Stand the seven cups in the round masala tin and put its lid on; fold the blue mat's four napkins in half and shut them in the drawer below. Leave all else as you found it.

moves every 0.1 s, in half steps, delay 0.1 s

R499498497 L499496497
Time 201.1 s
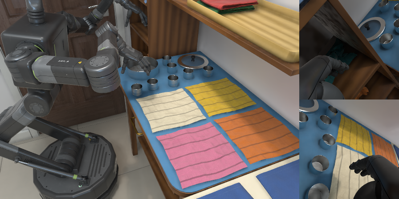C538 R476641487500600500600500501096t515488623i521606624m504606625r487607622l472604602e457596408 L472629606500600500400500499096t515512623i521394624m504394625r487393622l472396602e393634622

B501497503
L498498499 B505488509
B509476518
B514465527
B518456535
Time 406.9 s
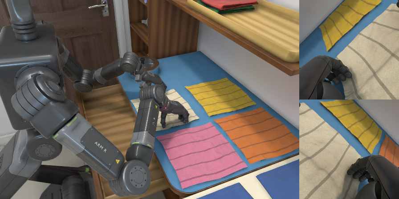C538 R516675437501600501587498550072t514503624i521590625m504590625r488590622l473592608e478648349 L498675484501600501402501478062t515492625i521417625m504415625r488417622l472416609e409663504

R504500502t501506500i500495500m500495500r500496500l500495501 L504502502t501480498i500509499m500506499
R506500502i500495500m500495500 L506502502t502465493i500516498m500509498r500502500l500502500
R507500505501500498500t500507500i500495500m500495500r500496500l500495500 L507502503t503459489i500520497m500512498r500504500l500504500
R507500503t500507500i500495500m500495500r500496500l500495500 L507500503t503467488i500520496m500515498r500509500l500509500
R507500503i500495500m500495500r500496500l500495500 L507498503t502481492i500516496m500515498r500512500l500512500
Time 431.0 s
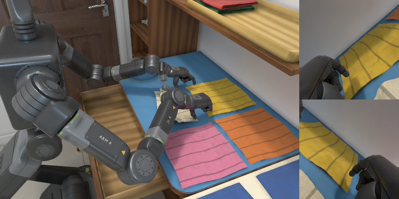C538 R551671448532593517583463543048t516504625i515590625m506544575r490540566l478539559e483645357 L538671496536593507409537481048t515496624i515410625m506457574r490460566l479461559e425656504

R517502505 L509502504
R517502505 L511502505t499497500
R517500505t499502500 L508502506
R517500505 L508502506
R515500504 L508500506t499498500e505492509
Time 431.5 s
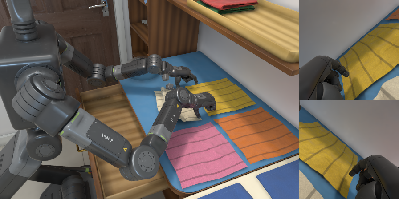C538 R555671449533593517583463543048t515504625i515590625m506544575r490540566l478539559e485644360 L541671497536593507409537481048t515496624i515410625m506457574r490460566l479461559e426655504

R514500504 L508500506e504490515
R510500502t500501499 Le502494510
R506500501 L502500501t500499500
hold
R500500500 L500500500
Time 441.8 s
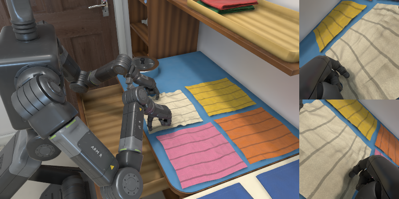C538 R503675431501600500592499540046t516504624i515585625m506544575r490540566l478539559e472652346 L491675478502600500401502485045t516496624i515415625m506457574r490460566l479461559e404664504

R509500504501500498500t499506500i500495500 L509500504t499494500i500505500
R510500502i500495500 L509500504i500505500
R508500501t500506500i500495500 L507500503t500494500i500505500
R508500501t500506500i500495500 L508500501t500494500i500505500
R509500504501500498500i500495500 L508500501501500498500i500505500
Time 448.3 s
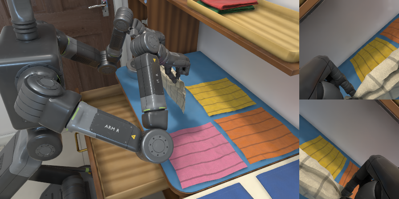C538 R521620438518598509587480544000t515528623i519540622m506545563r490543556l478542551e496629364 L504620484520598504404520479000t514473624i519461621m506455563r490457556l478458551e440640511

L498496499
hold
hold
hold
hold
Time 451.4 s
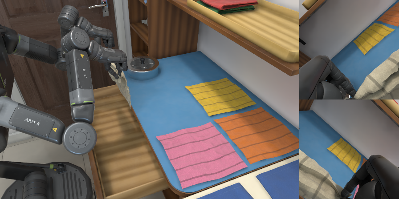C538 R458619446519598509587479545000t515528623i519540622m506545563r490543556l478542551e431629373 L442619492521598504405521479000t514473624i519461621m506455563r490457556l478458551e375639520

B452525500
B458522500
B466518500
B475513500
L505500498 B483508500
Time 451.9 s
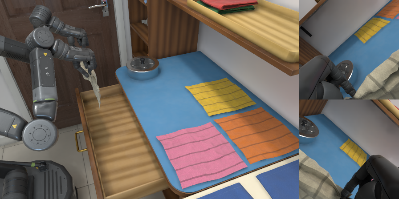C538 R432619450519598509587479545000t515528623i519540622m506545563r490543556l478542551e407629376 L416619496521598504405521479000t514473624i519461621m506455563r490457556l478458551e351639524

B492504500
hold
hold
hold
hold
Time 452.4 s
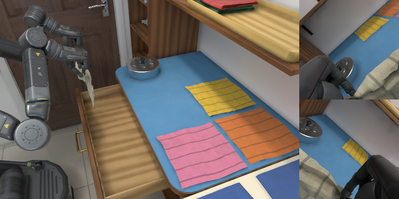C538 R430619450518598509587480545000t515528623i519540622m506545563r490543556l478542551e405629376 L414619496520598504404521479000t514472624i519460621m506455563r490457556l478458551e349639524

hold
hold
hold
hold
hold
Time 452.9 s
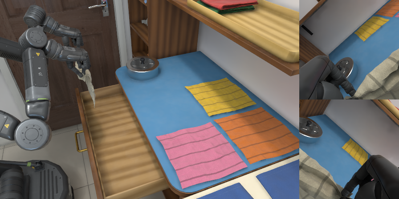C538 R430619450518598509587479545000t515528623i519540622m506545563r490543556l478542551e405629376 L413619496520598504405521479000t514472624i519460621m506455563r490457556l478458551e349639524

R498498499
hold
hold
hold
hold
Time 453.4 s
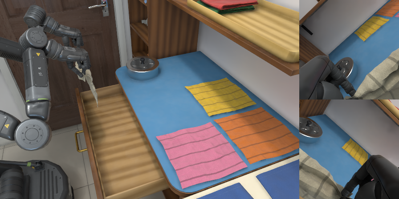C538 R430619450518598509587479545000t515528623i519540622m506545563r490543556l478542551e405629376 L413619496520598504405521479000t514472624i519460621m506455563r490457556l478458551e349639524

hold
hold
hold
hold
hold
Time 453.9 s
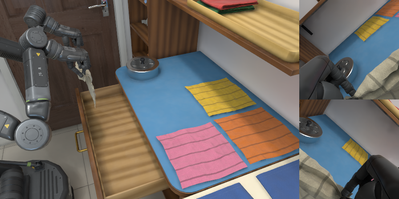C538 R430619450518598509587479545000t515528623i519540622m506545563r490543556l478542551e405629376 L413619496520598504404521479000t514472624i519460621m506455563r490457556l478458551e349639524

hold
R498510499 L498510499
R496524498 L496524498
R494546498 L494546499
R492564499 L492564499
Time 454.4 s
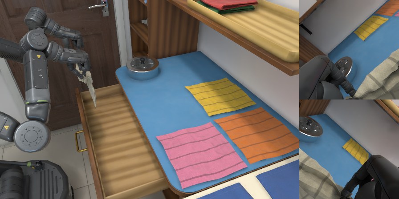C538 R430623450518598509587479545000t515528623i519540622m506545563r490543556l478542551e402633374 L413623496520598504404521479000t514472624i519460621m506455563r490457556l478458551e345643524

R490576498 L493576497
R491580496 L493580497
R491582496 L492582499
R492582499 L492582499
R496580498 L496580498
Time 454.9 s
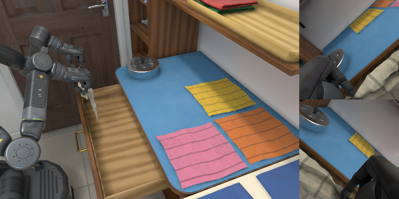C538 R428645449518598509587479545000t515528623i519540622m506545563r490543556l478542551e392644365 L411645496520598505404521479000t514472624i519460621m506455563r490457556l478458551e329654524

R502574501e472522473 L502574501
R513560506 L511562505
R523550508 L520550509
R528542510501500498500 L530542511501500498500
R532538512 L534538512
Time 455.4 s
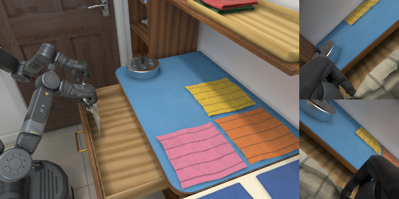C538 R431662450518598509587480545000t515528623i519540622m506545563r490543556l478542551e387648362 L415662497520598505404521479000t514472624i519460621m506455563r490457556l478458551e321659523

R534536512502500496500 L534536512499500497500
R534536512 L534534512500500496500
R534534512503500497500 L534534512
R534534512 L534534512502500496500
R534534512502500496500 L534534512
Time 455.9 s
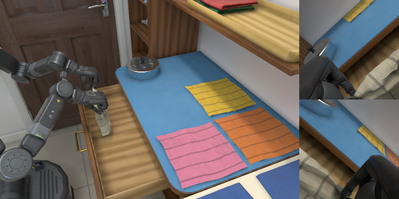C538 R441673454520597511587477544000t515528623i519540622m506545563r490543556l478542551e386650365 L425673500522597505405523479000t514472624i519460621m506455563r490457556l478458551e323659522

R534534512 L534536512502500496500
R534534512502500496500 L534534512500500496500
R534534512 L534534512500500496500e513494499
R534534512502500496500 L533534514e516494498
R534534512 L533534514502500496500
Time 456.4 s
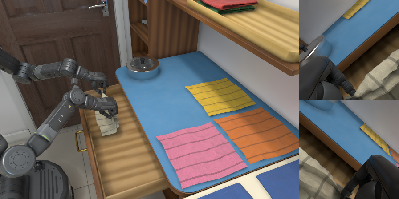C538 R451683458522597511586475544000t515528623i519540622m506545563r490543556l478542551e387651370 L435683504525597505406525479000t514472624i519460621m506455563r490457556l478458551e326658520

R532532512502502496500e507498520 L532532512
R530528511 L528528510
R521522507501500498500 L520522509501500498500
R511512505 L513514506
R506504502 L506504501499500497500
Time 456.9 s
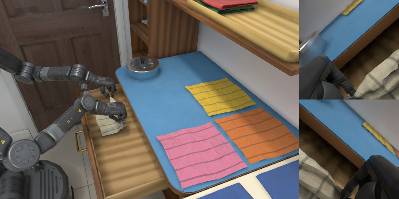C538 R459691460524596512586473544000t515528623i519540622m506545563r490543556l478542551e388650374 L442691507526596506406527480000t514472624i519460621m506455563r490457556l478458551e330657518

hold
hold
hold
R496500498499500502500 L496500500501500503500
R494504498498500504500 L494506499499500506500
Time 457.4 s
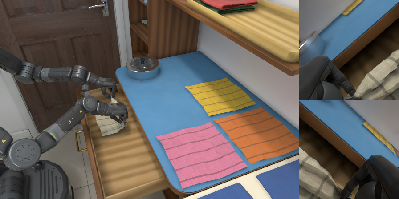C538 R459692460524596512586473544000t515528623i519540622m506545563r490543556l478542551e388650375 L443692507526596506406527480000t514472624i519460621m506455563r490457556l478458551e330657518

R493512497496500509500 L493512497498500510500
R490518498494500513500 L491516496496500514500
R488518497492500514500 L489518495496500515500
R485518496492500514500 L485518496497500516500
R483516495492500514500 L483516493497500516500
